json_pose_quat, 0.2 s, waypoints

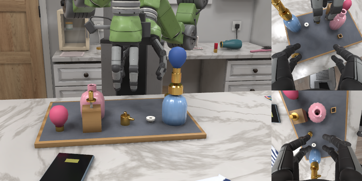R 551 84 106, -1 0 -100, -99 -11 1, 32, tips 18 -24 146, 18 24 147, -18 24 147, -18 -24 147. L 420 100 95, 53 -3 -85, -6 -100 0, 90, tips 18 53 147, 18 -53 147, -18 -52 147, -18 53 147. Base. Camera 1190 195 297, -94 -13 -31, -14 99 1
{"right": {"position": [0.551, 0.084, 0.106], "rotation": [0.002, 0.746, -0.666, -0.002], "gripper": 0.032, "thumb": [0.018, -0.024, 0.146], "index": [0.018, 0.024, 0.147], "middle": [-0.018, 0.024, 0.147], "ring": [-0.018, -0.024, 0.147]}, "left": {"position": [0.420, 0.100, 0.095], "rotation": [0.010, 0.961, -0.026, 0.276], "gripper": 0.090, "thumb": [0.018, 0.053, 0.147], "index": [0.018, -0.053, 0.147], "middle": [-0.018, -0.052, 0.147], "ring": [-0.018, 0.053, 0.147]}, "base": [0.000, 0.000, 0.000]}

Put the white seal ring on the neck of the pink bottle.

{"right": {"position": [0.557, 0.097, 0.096], "rotation": [-0.002, 0.796, -0.605, -0.002], "thumb": [0.018, -0.025, 0.147]}, "left": {"position": [0.421, 0.088, 0.091], "rotation": [0.011, 0.944, -0.026, 0.330], "middle": [-0.018, -0.053, 0.147]}}
